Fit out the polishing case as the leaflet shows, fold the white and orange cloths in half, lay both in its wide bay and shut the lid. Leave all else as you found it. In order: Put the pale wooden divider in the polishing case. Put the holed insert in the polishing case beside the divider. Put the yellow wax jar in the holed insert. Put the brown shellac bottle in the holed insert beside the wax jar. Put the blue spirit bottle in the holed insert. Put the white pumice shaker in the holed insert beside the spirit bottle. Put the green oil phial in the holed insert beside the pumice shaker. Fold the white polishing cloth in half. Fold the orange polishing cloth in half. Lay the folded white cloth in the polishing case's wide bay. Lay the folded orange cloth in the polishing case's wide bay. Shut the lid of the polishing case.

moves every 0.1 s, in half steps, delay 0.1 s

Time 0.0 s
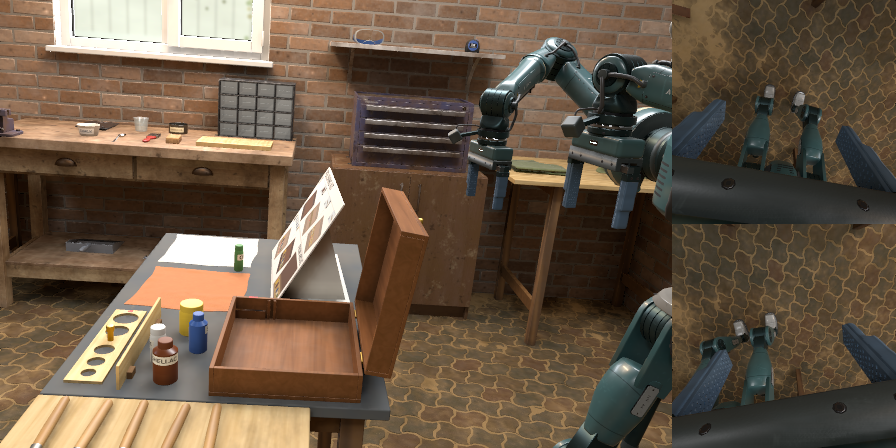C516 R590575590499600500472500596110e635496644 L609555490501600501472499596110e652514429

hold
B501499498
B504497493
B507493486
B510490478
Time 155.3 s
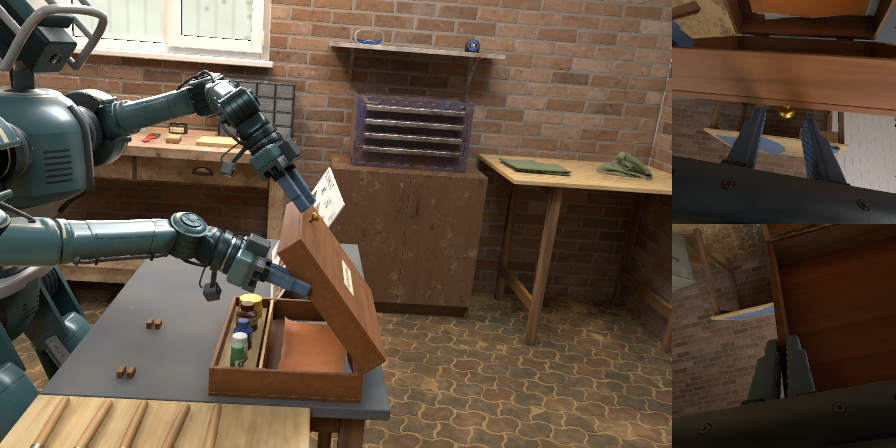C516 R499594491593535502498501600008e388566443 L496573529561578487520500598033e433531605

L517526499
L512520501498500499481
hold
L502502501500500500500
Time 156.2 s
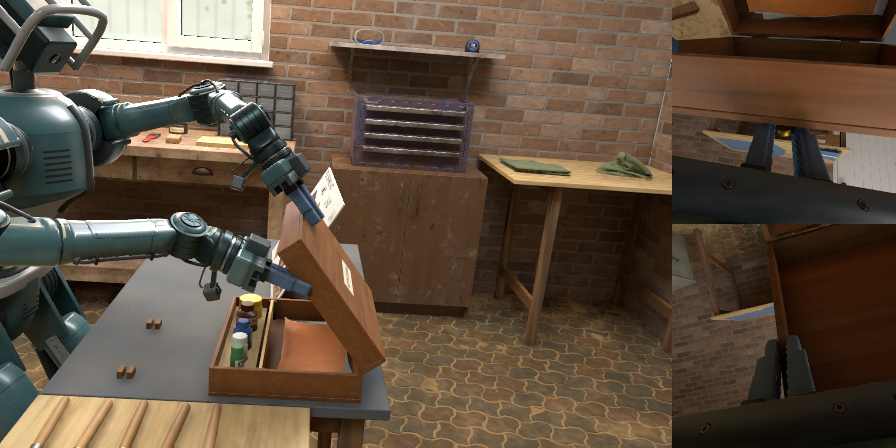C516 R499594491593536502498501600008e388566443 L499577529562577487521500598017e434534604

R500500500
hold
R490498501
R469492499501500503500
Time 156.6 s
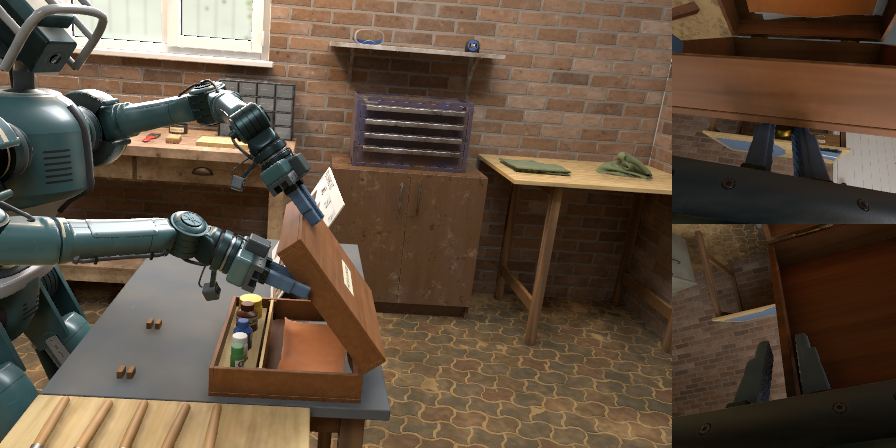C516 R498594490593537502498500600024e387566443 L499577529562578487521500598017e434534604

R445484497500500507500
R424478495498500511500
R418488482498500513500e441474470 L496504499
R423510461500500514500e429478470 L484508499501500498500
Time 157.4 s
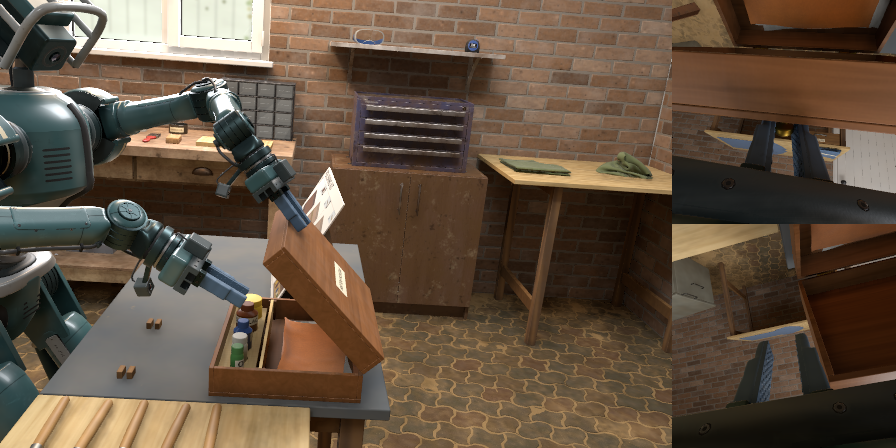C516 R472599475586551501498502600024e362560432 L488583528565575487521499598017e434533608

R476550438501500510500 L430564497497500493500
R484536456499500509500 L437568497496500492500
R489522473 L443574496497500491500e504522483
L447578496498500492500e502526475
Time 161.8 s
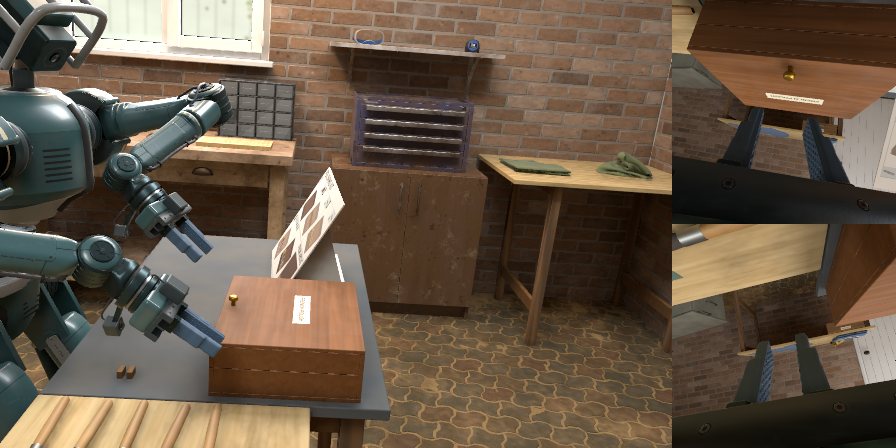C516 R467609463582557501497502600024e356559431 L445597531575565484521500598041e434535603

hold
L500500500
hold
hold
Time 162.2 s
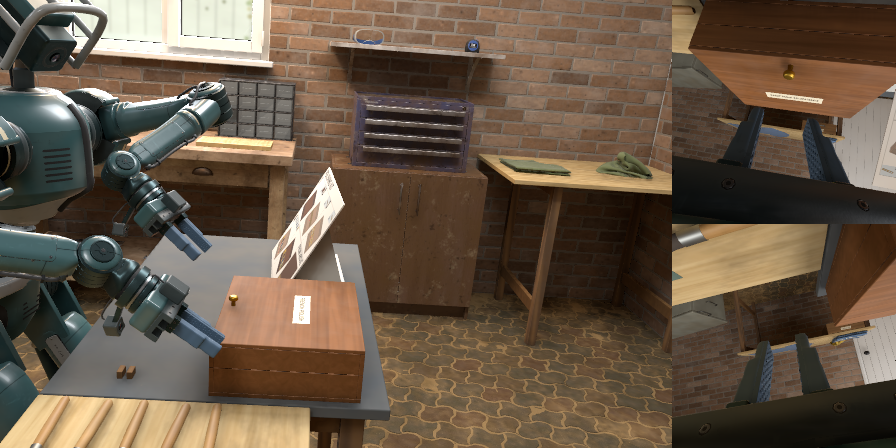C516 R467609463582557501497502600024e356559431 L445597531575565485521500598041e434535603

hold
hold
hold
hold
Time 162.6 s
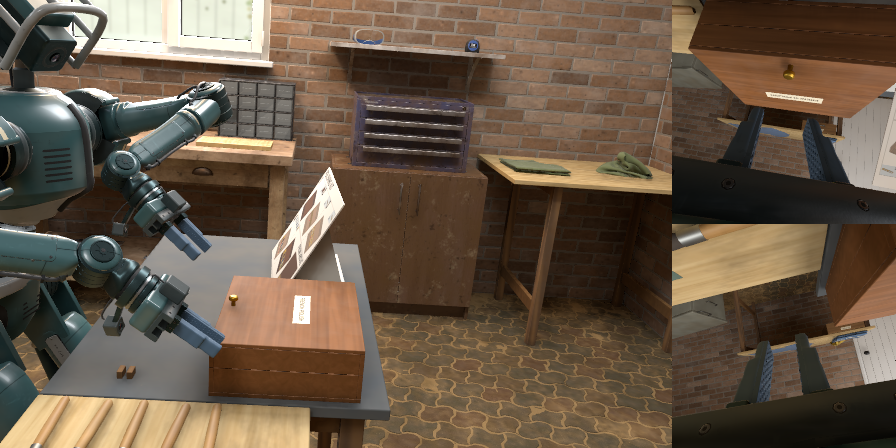C516 R467609463582557501497502600024e356559431 L445597531575565485521500598041e434535603

done
